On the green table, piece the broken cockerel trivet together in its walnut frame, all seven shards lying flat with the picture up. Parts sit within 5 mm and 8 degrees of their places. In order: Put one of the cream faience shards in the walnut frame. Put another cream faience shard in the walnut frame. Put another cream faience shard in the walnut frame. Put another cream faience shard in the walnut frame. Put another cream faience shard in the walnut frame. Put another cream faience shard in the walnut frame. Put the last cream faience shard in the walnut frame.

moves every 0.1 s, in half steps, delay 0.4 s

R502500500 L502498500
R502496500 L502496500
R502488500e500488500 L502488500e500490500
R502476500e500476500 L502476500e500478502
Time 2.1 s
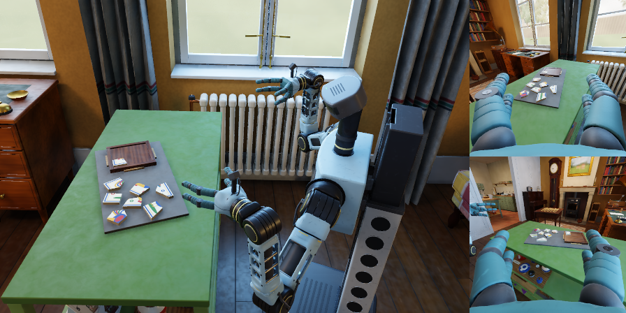C533 R534641589413507451451499587112t519434631i519566631m481566631r481434631e590713621 L484649451440507579580507560111t519566631i519434631m481434631r481566631e531720416

R502462500e500464498 L502462500e500464502
R504452499e500452500 L504450499e500452500
R502440500e499442504 L502440500e497442494
R502436500e499438506 L502436500e497440493
R502440500e499442504 L502442500e497444496
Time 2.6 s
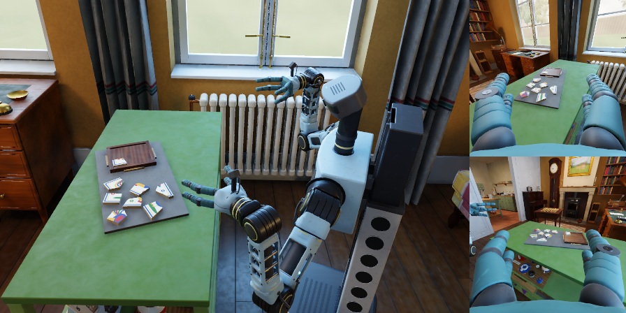C533 R534639589413507451451499587112t519434631i519566631m481566631r481434631e590711621 L484647451440507579580506560111t519566631i519434631m481434631r481566631e531718416

R504446499e500448502 L502446500e500448498
R502448502e500450500 L502448500e500450500
R502450502e500452498 L502450502e500452502
R502450500e500452498 L502450502e500450502
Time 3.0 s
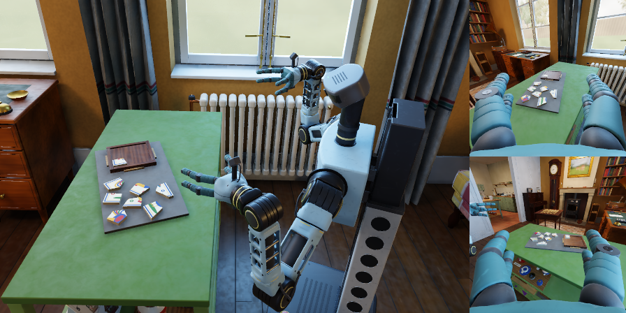C533 R534630589413507451451499587112t519434631i519566631m481566631r481434631e590701622 L484638451440507579580507560111t519566631i519434631m481434631r481566631e530709415

R502450500e500450500 L502448500e500450500
R502450500e500452500 L504450499e500450500
R504448499e500450500 L504448499e500450500
R504448499e500450500 L502448500e500450502
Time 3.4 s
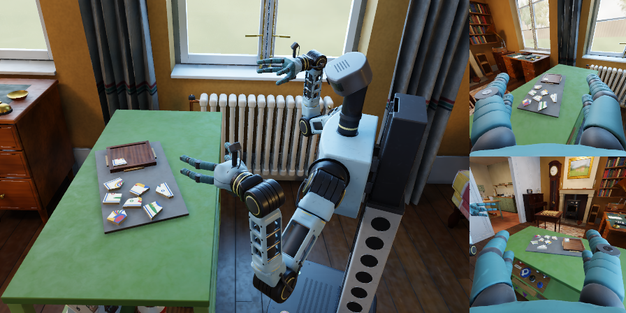C533 R534620590413507451451499587112t519434631i519566631m481566631r481434631e589692622 L484628451440507579580507560111t519566631i519434631m481434631r481566631e530699415

R504448499e500450498 L502448500e500450502
R502448500e500450500 L502448500e500448500
R502450500e500452498 L502450500e502452500
R502448500e500450500 L502448500e502450500
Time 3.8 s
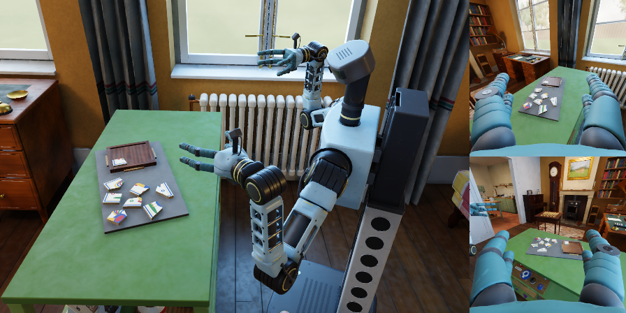C533 R534612590413507451451499587112t519434631i519566631m481566631r481434631e589683622 L484620451440507579580507560111t519566631i519434631m481434631r481566631e530691415

R502448500e500450500 L502448500e500450500
R502450500e502452498 L504450499e500452502
R502456502e501458494 L504456499e503456506
R502466502e502468491 L504464499e506464509
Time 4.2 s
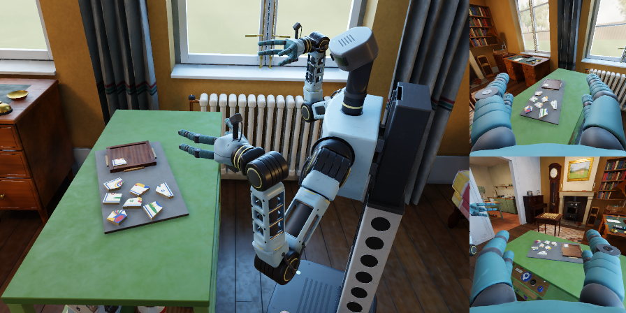C533 R534603589413507451451499587112t519434631i519566631m481566631r481434631e589674622 L484611451440507579580507560111t519566631i519434631m481434631r481566631e530681415

R504478499e501480494 L502476502e503476507
hold
R502496500 L502496500
hold
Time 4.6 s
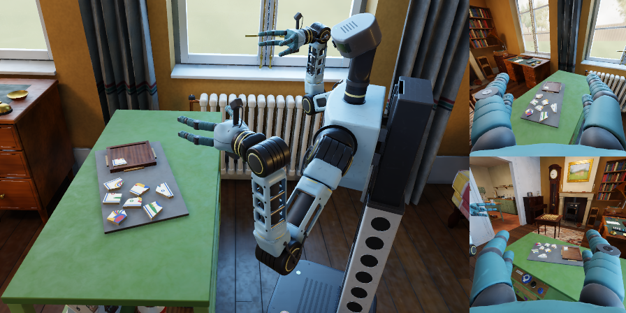C533 R534594589413507451451499587112t519434631i519566631m481566631r481434631e590666622 L484602451440507579580506560111t519566631i519434631m481434631r481566631e530673415

hold
hold
hold
B501500504
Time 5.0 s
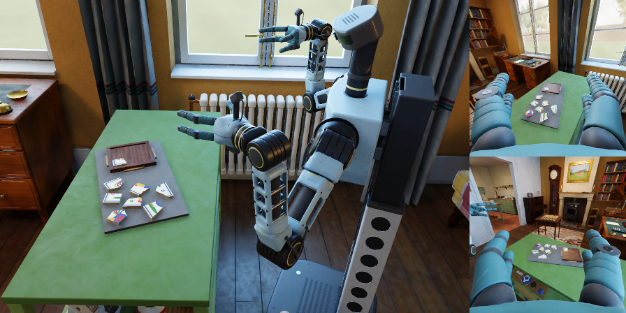C533 R534591589413507451451499587112t519434631i519566631m481566631r481434631e590663621 L484599451440507579580506560111t519566631i519434631m481434631r481566631e531670416

B502501512
B503503521
B504504530
B506505539
B507506548
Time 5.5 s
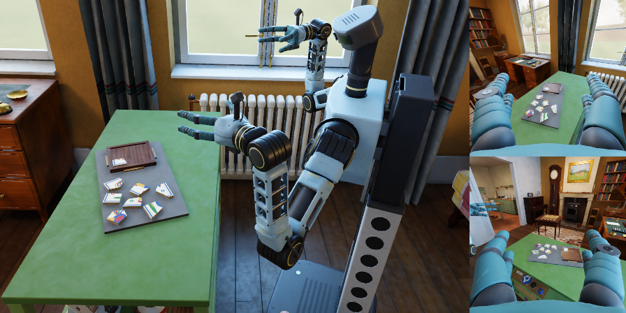C533 R533591589413507451451499587112t519434631i519566631m481566631r481434631e589663621 L484599450439507579579507561111t519566631i519434631m481434631r481566631e531670416

B508508555
B509509562
B510509568
B510510573
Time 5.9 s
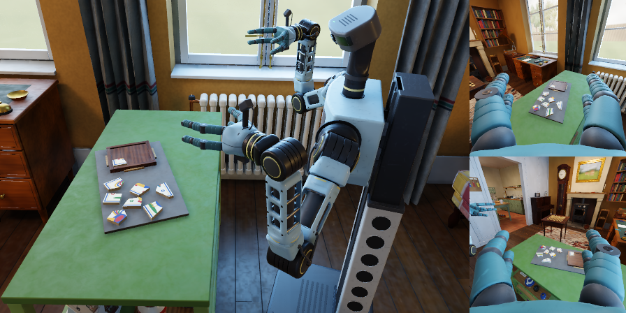C533 R523591581418507443442499582112t519434631i519566631m481566631r481434631e578663618 L488599438432507573573507568111t519566631i519434631m481434631r481566631e536670410

B511511577
B511511580
B512511583
B512511585
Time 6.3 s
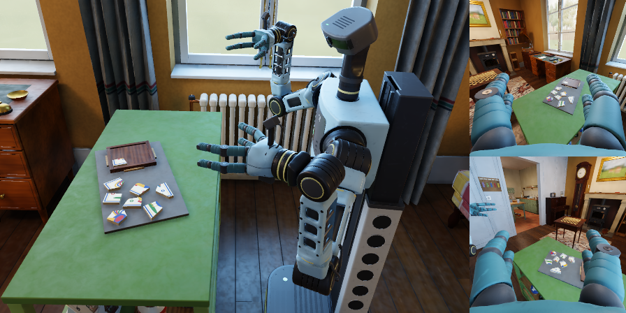C533 R505591563431507428428499570112t519434631i519566631m481566631r481434631e553663610 L497599416419507559559506580111t519566631i519434631m481434631r481566631e550670397

B512512585
B511512583
B511511581
B511510579
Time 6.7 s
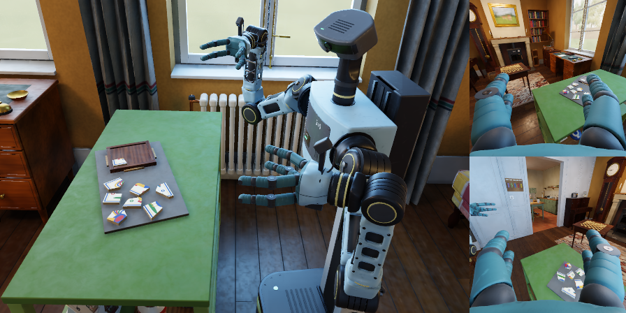C533 R488591535449507414414499551112t519434631i519566631m481566631r481434631e524663593 L515599391408507538539507592111t519566631i519434631m481434631r481566631e570670385

B511510575
B510510570
B509509564
B508508558
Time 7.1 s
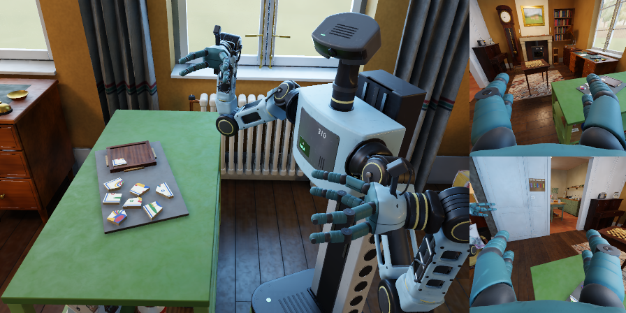C533 R478591504472507404404499528112t519434631i519566631m481566631r481434631e499663569 L539599370401507515515506599111t519566631i519434631m481434631r481566631e594670378

B508506550
B506505542
B505504534
B504503525
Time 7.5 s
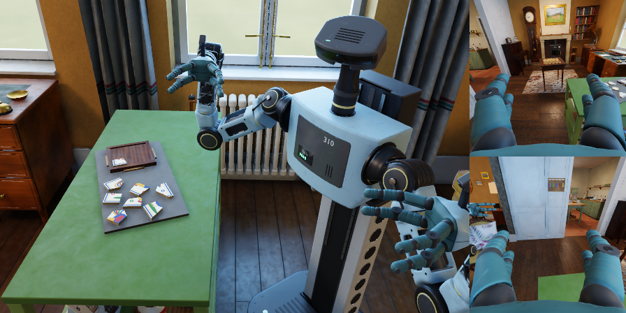C533 R475591476491507401400499509112t519434631i519566631m481566631r481434631e482663543 L562599358400507495495506600111t519566631i519434631m481434631r481566631e615670377

B503502515
B501501506
hold
hold
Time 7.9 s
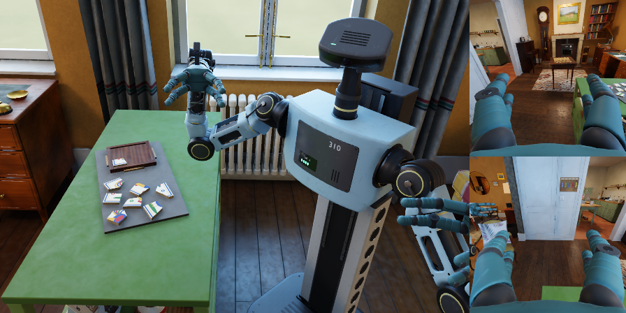C533 R476591461503507400400499497112t519434631i519566631m481566631r481434631e475663526 L577599353402507483483506598111t519566631i519434631m481434631r481566631e628670378

hold
hold
hold
B500496500
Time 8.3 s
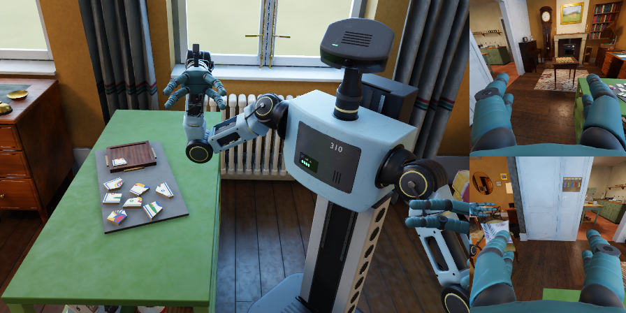C533 R477591458505507400400499495112t519434631i519566631m481566631r481434631e474663522 L579599352402507481482507598111t519566631i519434631m481434631r481566631e631670379

B500483499
B500468499
B499459499
B499462498
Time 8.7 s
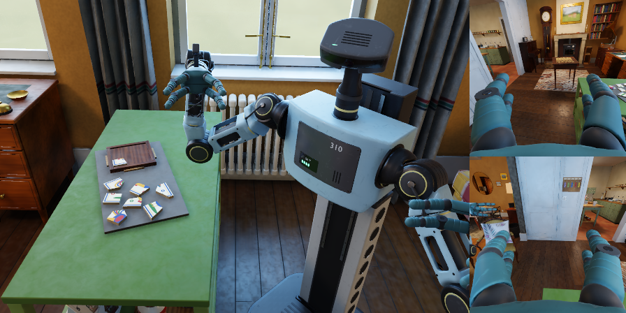C533 R477591458505507400400499495112t519434631i519566631m481566631r481434631e474663522 L579599352402507481482506598111t519566631i519434631m481434631r481566631e631670379

B499475498
hold
hold
hold
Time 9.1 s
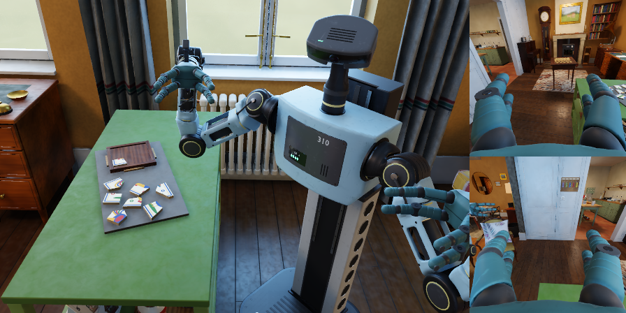C533 R467591469504507400400499495112t519434631i519566631m481566631r481434631e467663531 L569599363402507482482507598111t519566631i519434631m481434631r481566631e623670387

hold
hold
hold
hold
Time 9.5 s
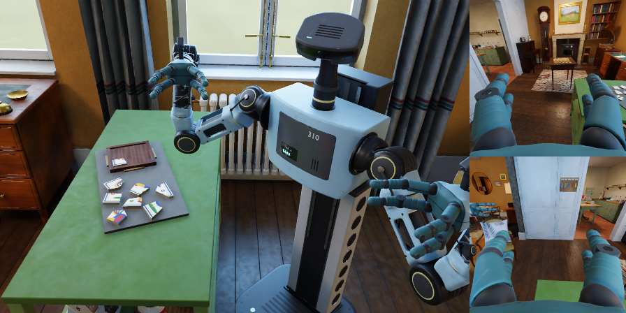C533 R466591471504508400400499496112t519434631i519566631m481566631r481434631e462663536 L567600365402507482482506598111t519566631i519434631m481434631r481566631e619670392

hold
R491506504502506500500t500504500i500496500m500496500r500504500
R472516511504512499500t500512500i500488500m500488500r500512500
R442534525510524500500
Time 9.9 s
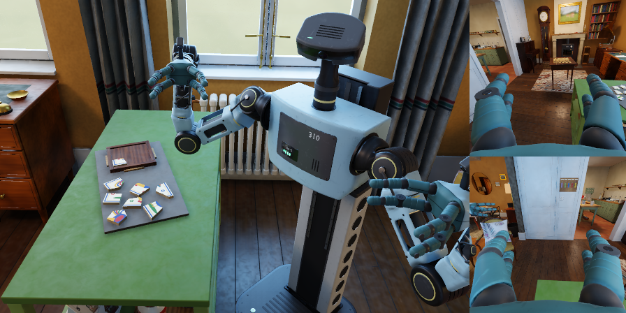C533 R465591472504507400400499496112t519434631i519566631m481566631r481434631e463663536 L566599366402507482482507598111t519566631i519434631m481434631r481566631e619670391

R417550534514534499500t500511500i500489500m500489500r500511500
R404560540516542499500t500511499i500490499m500490499r500510499
R402564541518544497500t500511500i500489500m500489500r500511500
R404566542518546497500t500503500i500499500m500499500r500501500
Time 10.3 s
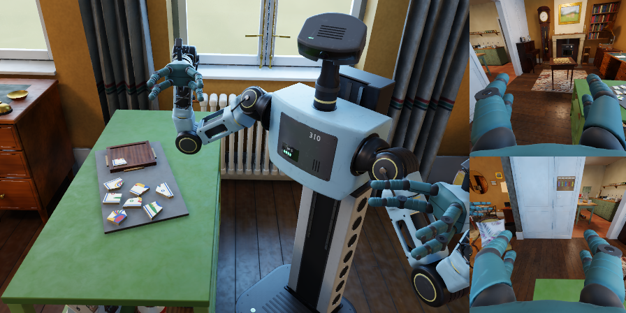C533 R462593473500509400400499500102t519441632i519559632m481559632r481441632e463664537 L567599365402507482482506598111t519566631i519434631m481434631r481566631e619670391

R408566540519546494500t500504500i500493500m500493500r500507500e527522527
R412566539517546493500t500503500i500496500m500496500r500504500
R415566534517546493500i500496500m500496500r500504500
R420568531517546491500t500501500i500499500m500499500r500501500
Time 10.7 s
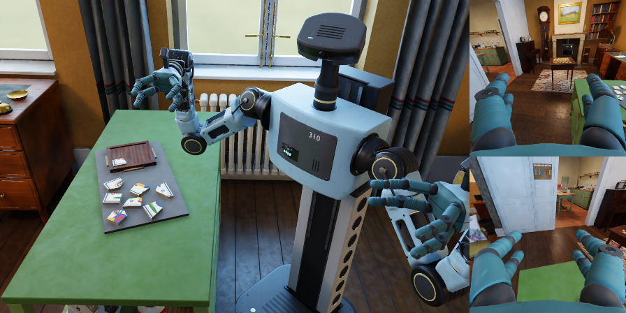C533 R445604479477518404403499523076t519455631i519547631m481547631r481453631e468668542 L567599365402507482482507598111t519566631i519434631m481434631r481566631e619670391

R426568528517546491500t500504500i500494500m500494500r500506500
R433568525516546489500t500501500i500500499m500500499r500500499
R441568521514548489500t500504500i500494500m500494500r500505500e519510515
R448568518514548487500t500499500i500501500m500501500r500499500e516510511
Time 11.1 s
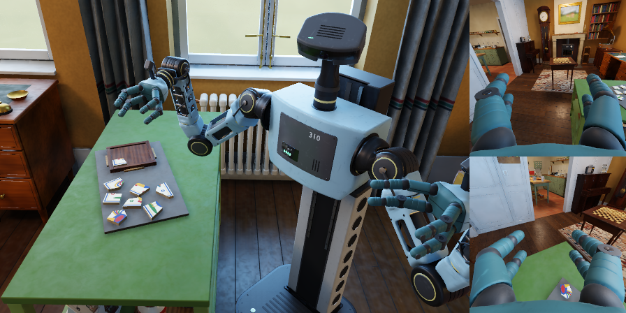C533 R429615486454528416412499548070t519457631i519544631m481544631r481456631e473672547 L567599365402507482482507598111t519566631i519434631m481434631r481566631e619670391

R456570516512546488500e514508508
R464570517512546486500e512506510
R473572517510546486500i500501500m500501500e512506508
R481572520509546484500e511502514
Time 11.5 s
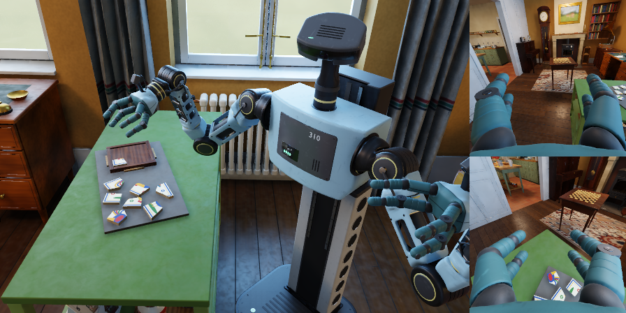C533 R416628490435539435429500570064t519460631i519541631m481541631r481459631e477674551 L567599365402507482482507598111t519566631i519434631m481434631r481566631e619670391

R490572524507546484500e508490531
R497574529507544482500e505476548
R504574534505544483500e504468554
R510576541505544483500e504464554
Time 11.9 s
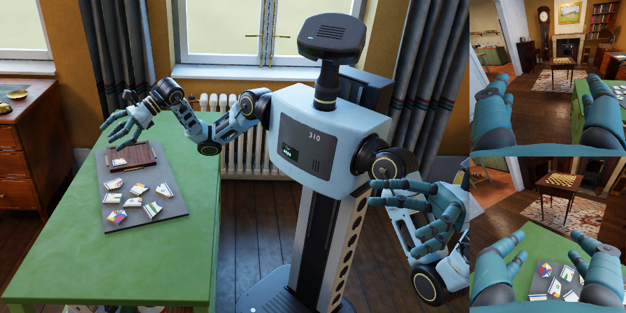C533 R409642494423550460454500589067t519459631i519542631m481542631r481458631e480675553 L567599365402507482482507598111t519566631i519434631m481434631r481566631e619670391

R517578546505544483500e506464552
R522580553503544481500e506458554
R527580556501544482500e506454554
R529584560499544482500e507450550
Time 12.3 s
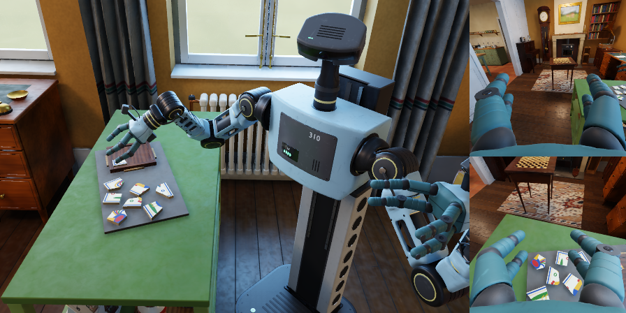C533 R409656500421559483479500598067t519459631i519542631m481542631r481458631e481671562 L567599365402507482482507598111t519566631i519434631m481434631r481566631e619670391

R529586560499544482500e504448546
R521592559496546480500e499446539
R510596555496544480500e487444529
R497596547497540484500e479446518
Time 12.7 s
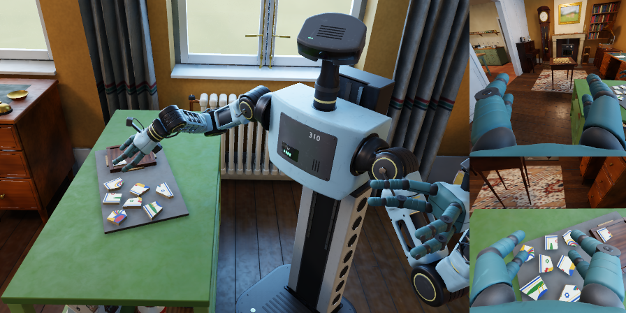C533 R413669508425566502503500600067t519459631i519542631m481542631r481458631e483666569 L567599365402507482482507598111t519566631i519434631m481434631r481566631e619670391

R489590537495532487500e471448505
R490570524496522491500e474458501
R494548513497512494500e482472499
R499524506
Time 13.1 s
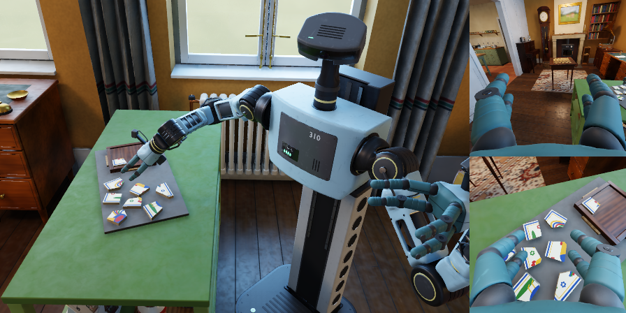C533 R416685519436574519529500596067t519459631i519542631m481542631r481458631e483657576 L567599365402507482482507598111t519566631i519434631m481434631r481566631e619670391

R500510502
hold
hold
hold
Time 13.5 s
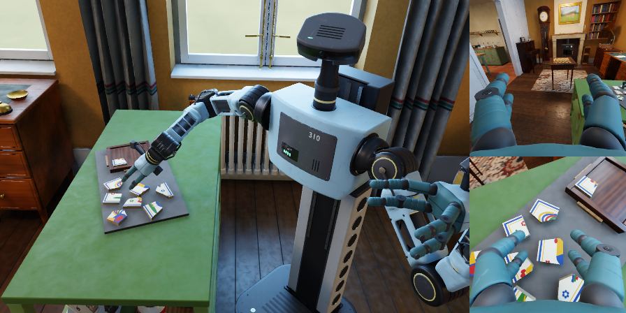C533 R414698523442578526541500591067t519459631i519542631m481542631r481458631e479649577 L567599365402507482482507598111t519566631i519434631m481434631r481566631e619670391

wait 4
R502498502
hold
hold
R502498502
hold
hold
R499506504
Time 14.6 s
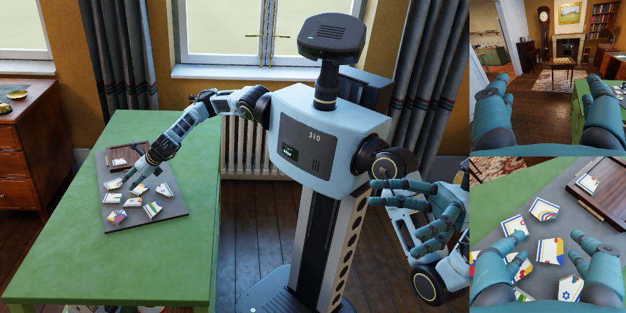C533 R414698523443578526541500591067t519459631i519542631m481542631r481458631e478649577 L567599365402507482482507598111t519566631i519434631m481434631r481566631e619670391

R497514507
R494532511
R492544514502500500500e496494499
R494546511e489486498
R497536507e487484496
R501526504e493494497
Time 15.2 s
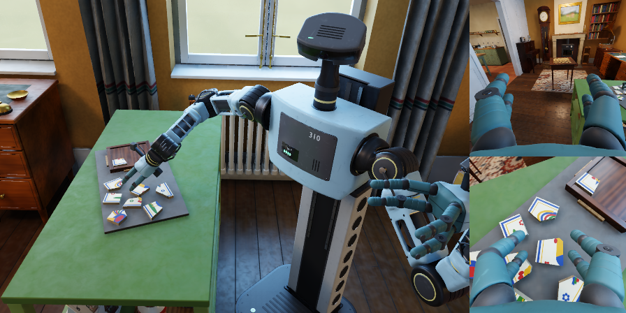C533 R414700523443578526541500591067t519459631i519542631m481542631r481458631e479649577 L567599365402507482482507598111t519566631i519434631m481434631r481566631e619670391

R502516502e498500498
Re500502498
hold
hold
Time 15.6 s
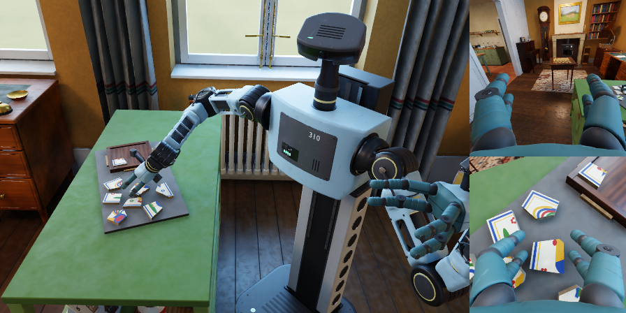C533 R413707525443578527541499591067t519459631i519542631m481542631r481458631e477648577 L567599365402507482482507598111t519566631i519434631m481434631r481566631e619670391

hold
R502504502
hold
hold
R502500502t500511500i500489500m500489500r500511500
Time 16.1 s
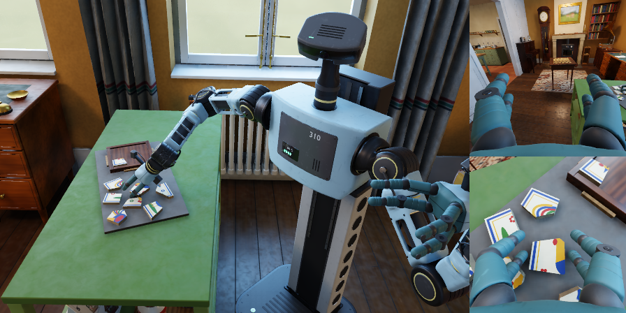C533 R413708525443577526541500591067t519459631i519542631m481542631r481459631e477647577 L567599365402507482482507598111t519566631i519434631m481434631r481566631e619670391

R500496502t500503500i500495500m500495500r500505500
Rt500504500i500494500m500494500r500507500
R500496502t500504499i500494499m500493499r500508499
hold
Ri500495499r500506499
Rt500502500i500497500r500506500
Ri500498500
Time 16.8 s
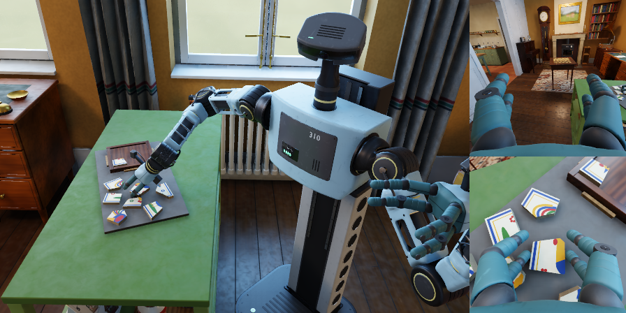C533 R413708525443578526541499591056t519464631i519536631m481536631r481464631e477647577 L567599365402507482482507598111t519566631i519434631m481434631r481566631e619670391

R500494502
R500488502
R500478502r500506499
R501468506498498500500m500494500
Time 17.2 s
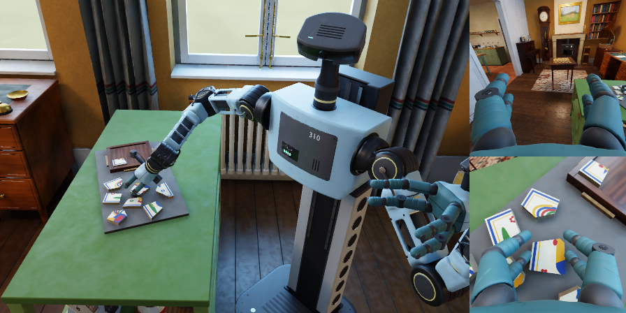C533 R413708525443578527541499591045t519469630i519530631m481535631r481466631e477647577 L567599365402507482482507598111t519566631i519434631m481434631r481566631e619670391

R494458521498488500500
R486454543498474500500
R478458565498464500500m500494499
R474466578498460502500
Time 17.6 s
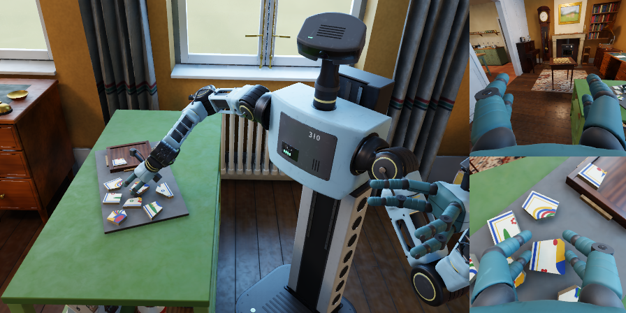C533 R412705525443578526541499591044t519469631i519530631m481535631r481466631e477646577 L567599365402507482482507598111t519566631i519434631m481434631r481566631e619670391

R473476582498460502500e598534533
R472482580499458504500e587536518
R472488578498458502500e574542506
R473492576498458502500e558542497
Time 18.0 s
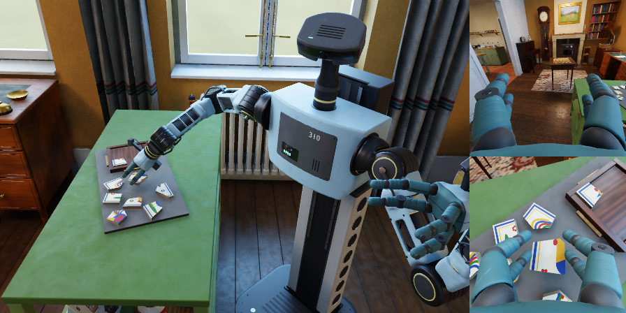C533 R410698532440579515526501597044t519469631i519530631m481535631r481466631e486648583 L567599365402507482482507598111t519566631i519434631m481434631r481566631e619670391

R473498576498458502500e542532494
R473500576498458502500e524516498
R473504576496456501500e507514493
R475506574496458501500e492512491
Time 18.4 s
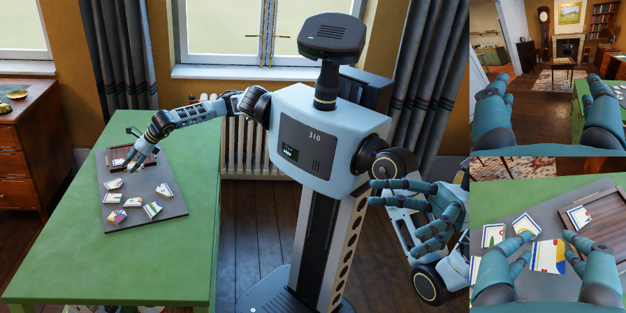C533 R405696545438578499501503600044t519469631i519530631m481535631r481466631e502654587 L567599366402507482482507598111t519566631i519434631m481434631r481566631e619670391

R478510567498460500500
R480514557498466502500
R485514541500476502500
R491514528500484502500
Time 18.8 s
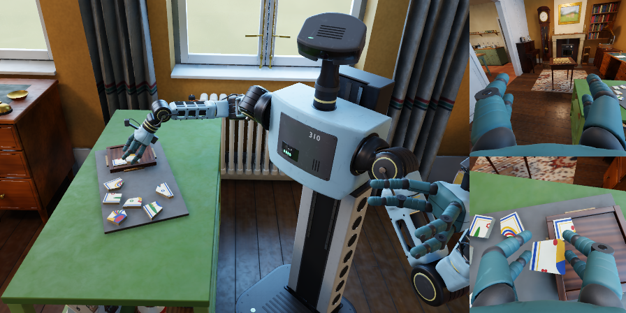C533 R400696558441578481475505597044t519469631i519530631m481535631r481466631e507658587 L567599366402507482482507598111t519566631i519434631m481434631r481566631e619670391

hold
R499504506
hold
hold
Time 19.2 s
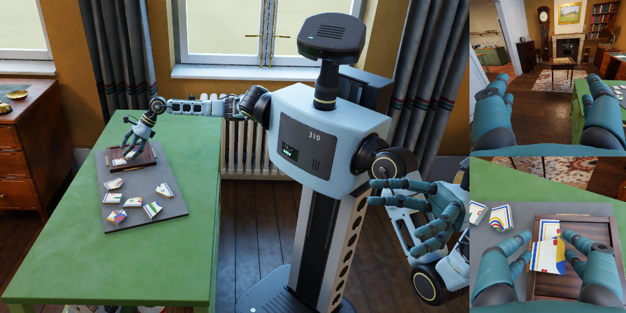C533 R396699568445577469457506590044t519469631i519530631m481535631r481466631e504659585 L567599366402507482482507598111t519566631i519434631m481434631r481566631e619670391

R502498500
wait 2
R502502498502500498500
R499506496503500495500
R499514496503500495500
